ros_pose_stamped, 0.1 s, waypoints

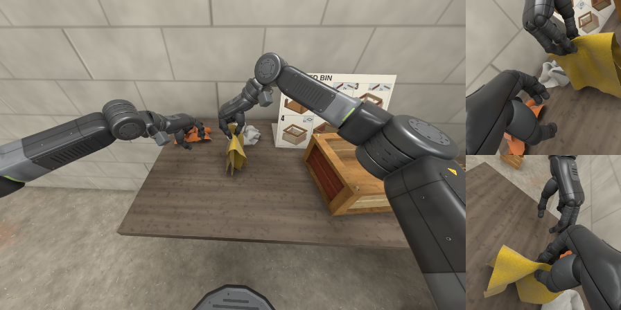R 581 34 147, 1 0 -100, 4 100 0, 0, tips 12 34 124, 20 49 125, 5 49 125, -10 43 56, -22 42 51. L 575 161 122, 24 -18 -95, -76 57 -30, 40, tips 15 -19 124, 24 -74 125, 6 -74 125, -10 -40 66, -21 -39 59. Base. Head 3 35. Camera 163 6 468, 71 4 -70, 5 -100 -1
right_pose: {position: {x: 0.5812, y: 0.0338, z: 0.1475}, orientation: {x: 0.020, y: 1.000, z: -0.001, w: 0.003}}
right_gripper: {position: 0.0000}
right_thumb: {thumb_x: 0.0124, thumb_y: 0.0344, thumb_z: 0.1241}
right_index: {index_x: 0.0199, index_y: 0.0491, index_z: 0.1251}
right_middle: {middle_x: 0.0051, middle_y: 0.0495, middle_z: 0.1248}
right_ring: {ring_x: -0.0100, ring_y: 0.0431, ring_z: 0.0558}
right_little: {little_x: -0.0219, little_y: 0.0420, little_z: 0.0508}
left_pose: {position: {x: 0.5754, y: 0.1614, z: 0.1222}, orientation: {x: -0.441, y: 0.884, z: -0.137, w: 0.067}}
left_gripper: {position: 0.0401}
left_thumb: {thumb_x: 0.0148, thumb_y: -0.0191, thumb_z: 0.1242}
left_index: {index_x: 0.0239, index_y: -0.0740, index_z: 0.1253}
left_middle: {middle_x: 0.0065, middle_y: -0.0745, middle_z: 0.1252}
left_ring: {ring_x: -0.0097, ring_y: -0.0399, ring_z: 0.0661}
left_little: {little_x: -0.0210, little_y: -0.0394, little_z: 0.0595}
base: {forward: 0.0000, left: 0.0000, turn_left: 0.000}
head: {pan: 0.050, tilt: 0.618}

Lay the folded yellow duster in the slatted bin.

right_pose: {position: {x: 0.5794, y: 0.0304, z: 0.1664}, orientation: {x: 0.025, y: 1.000, z: -0.001, w: -0.001}}
right_thumb: {thumb_x: 0.0177, thumb_y: 0.0621, thumb_z: 0.1128}
right_index: {index_x: 0.0192, index_y: 0.0360, index_z: 0.1191}
right_middle: {middle_x: 0.0048, middle_y: 0.0375, middle_z: 0.1179}
right_ring: {ring_x: -0.0102, ring_y: 0.0434, ring_z: 0.0556}
right_little: {little_x: -0.0212, little_y: 0.0410, little_z: 0.0514}
left_pose: {position: {x: 0.5753, y: 0.1605, z: 0.1223}, orientation: {x: -0.443, y: 0.883, z: -0.138, w: 0.069}}
left_gripper: {position: 0.0402}
left_thumb: {thumb_x: 0.0149, thumb_y: -0.0190, thumb_z: 0.1242}
left_index: {index_x: 0.0239, index_y: -0.0740, index_z: 0.1252}
left_middle: {middle_x: 0.0064, middle_y: -0.0747, middle_z: 0.1251}
left_ring: {ring_x: -0.0098, ring_y: -0.0398, ring_z: 0.0660}
left_little: {little_x: -0.0207, little_y: -0.0394, little_z: 0.0595}
base: {forward: -0.0008, left: 0.0004, turn_left: 0.000}
head: {pan: 0.052, tilt: 0.617}
